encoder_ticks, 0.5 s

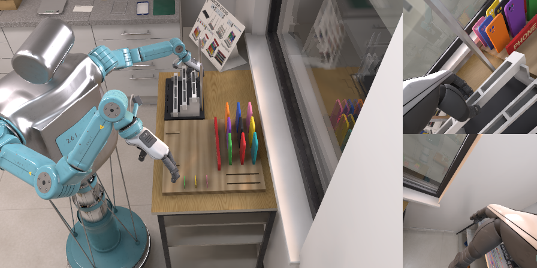R joints 96 6 -42 76 42 -115 44, 539 -73 606, 0 0 -100, 100 0 0, 96, tips 15 -12 123, 21 106 124, 4 106 125. L joints -37 40 62 75 61 -60 -26, 120 736 155, -14 -1 -99, -83 -54 12, 17, tips 16 -29 124, 21 -61 126, 5 -61 125. Torso joints 460. Base. Camera 989 -552 1466, -36 56 -75, 84 54 0
3137,2121,1565,2917,2531,736,2548,96,15,-12,123,21,106,124,4,106,125,1633,2504,2748,2900,2744,1364,1756,17,16,-29,124,21,-61,126,5,-61,125,460,0,0,2048

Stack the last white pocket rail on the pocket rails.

3137,2121,1565,2917,2531,736,2548,96,15,-12,123,21,106,124,4,106,125,1634,2505,2746,2898,2743,1365,1756,20,16,-27,124,22,-63,126,5,-63,125,460,0,0,2048
